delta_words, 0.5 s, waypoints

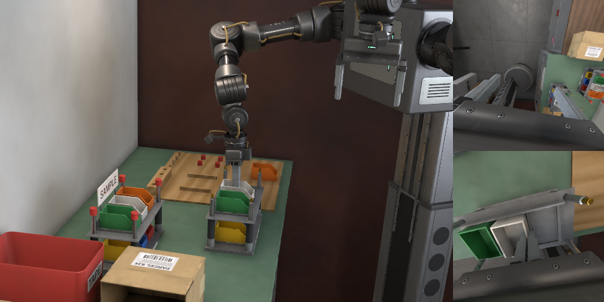R 61 686 1703, 7 100 -1, 16 0 99, 2. L 307 293 1239, 0 100 0, -95 0 32, 110. Base. Camera 840, 1 33 95, 100 -4 0

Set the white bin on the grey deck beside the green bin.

R down 9 tipaway 0 close 2 L near 1 B500500500
